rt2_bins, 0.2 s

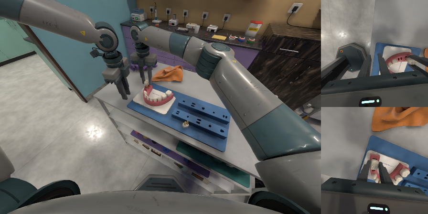R 673 113 94, -4 -3 -100, -23 -97 4, 32. L 520 197 128, 0 -1 -100, 99 -17 1, 25. Base. Camera 133 6 511, 63 3 -77, 5 -100 0

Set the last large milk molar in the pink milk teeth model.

0 128 128 118 129 128 127 210 128 128 128 128 128 128 205 128 128 128
